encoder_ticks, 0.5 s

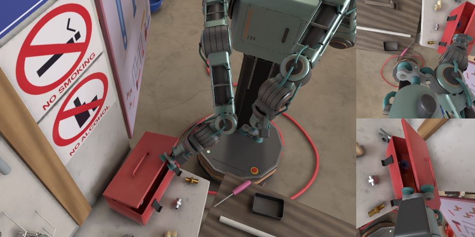R joints 107 -19 19 65 60 -4 -18, 712 -158 170, 56 -58 -60, -2 -73 69, 40. L joints 147 -11 8 93 -15 -44 -158, 584 84 342, 12 -12 -99, -4 -99 12, 40. Torso joints 778. Camera 1156 113 1164, -52 -26 -81, -44 90 0
3261,1829,2266,2784,2734,2004,1843,40,3722,1919,2137,3103,1882,1549,251,40,778

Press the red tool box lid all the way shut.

3136,1786,2236,2642,2807,2026,1783,40,3721,1919,2137,3103,1883,1550,251,40,780
